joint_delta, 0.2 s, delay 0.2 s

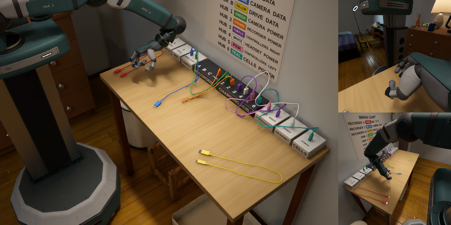R joints -76 82 47 103 -126, 203 439 84, 38 -52 -77, -81 -59 0, 15, tips 17 26 106, 17 68 108, 6 44 74. Torso joints 699. Base. Camera 1222 -77 897, -62 39 -68, 57 82 -5

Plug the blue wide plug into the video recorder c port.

R499500501500501501t500499500i500500500m500500500 B605500501
